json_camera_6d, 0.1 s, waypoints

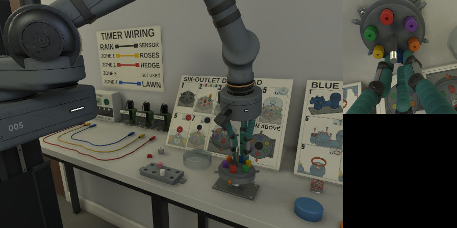R 198 116 658, 15 88 46, -99 13 9, 17. Base. Camera 388, -4 -96 -28
{"arm": {"position": [0.198, 0.116, 0.658], "rotation": [-0.018, 0.467, -0.884, -0.988, 0.126, 0.086], "gripper": 0.017}, "base": [0.000, 0.000, 0.000]}

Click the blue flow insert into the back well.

{"arm": {"position": [0.200, 0.116, 0.657], "rotation": [-0.019, 0.470, -0.882, -0.988, 0.127, 0.089], "gripper": 0.023}, "base": [0.000, 0.000, 0.000]}
